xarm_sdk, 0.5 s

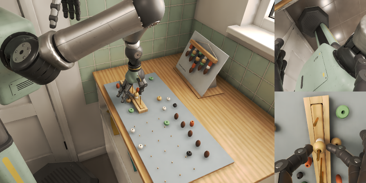R 472 -277 69, 4 -2 -100, -90 44 -4, 23, tips 0 -22 145, 23 79 145, 0 19 146, -23 85 143. L 227 -169 481, -22 3 -98, -82 -55 17, 126, tips 0 76 145, 23 -74 147, 0 -74 147, -23 -74 147. Camera -141 -803 728, 60 50 -63, 65 -76 1
right.set_servo_cartesian([471.8, -276.6, 68.5, -177.6, -0.2, -116.2])
right.set_gripper_position(156)
right.move_thumb(0.0, -22.4, 144.7)
right.move_index(23.0, 78.6, 144.9)
right.move_middle(0.0, 18.5, 146.4)
right.move_ring(-23.0, 84.6, 142.8)
left.set_servo_cartesian([226.7, -168.7, 480.7, 170.4, 8.2, -57.6])
left.set_gripper_position(850)
left.move_thumb(0.0, 75.7, 144.9)
left.move_index(23.0, -74.1, 146.5)
left.move_middle(0.0, -74.1, 146.5)
left.move_ring(-23.0, -74.1, 146.5)

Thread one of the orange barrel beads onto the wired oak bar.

right.set_servo_cartesian([473.3, -290.7, 96.7, -178.4, -0.4, -113.9])
right.set_gripper_position(273)
right.move_thumb(0.0, -30.2, 144.7)
right.move_index(23.0, 101.3, 130.2)
right.move_middle(0.0, 28.7, 146.4)
right.move_ring(-23.0, 100.8, 129.9)
left.set_servo_cartesian([226.4, -168.9, 480.8, 170.4, 8.2, -57.6])
